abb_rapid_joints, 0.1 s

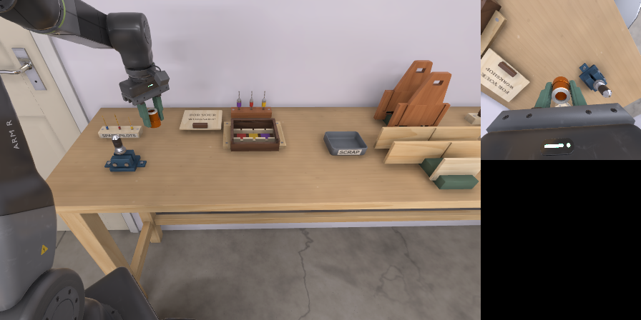R joints 39 34 81 0 65 -50, 410 -369 978, 0 0 -100, -19 98 0, 34. Torso joints 433. Base. Camera -193 -136 1362, 54 -51 -67, -68 -73 1
MoveAbsJ [39.1,33.7,81.1,0.1,65.2,-50.3], vmax, fine, tool0;
g_MoveTo 33.8;
Set_torso [433.0];
Set_base [0.0,0.0,0.0];

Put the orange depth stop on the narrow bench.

MoveAbsJ [39.8,37.3,82.7,0.2,60.0,-23.0], vmax, fine, tool0;
g_MoveTo 22.6;
Set_base [0.1,0.0,0.0];
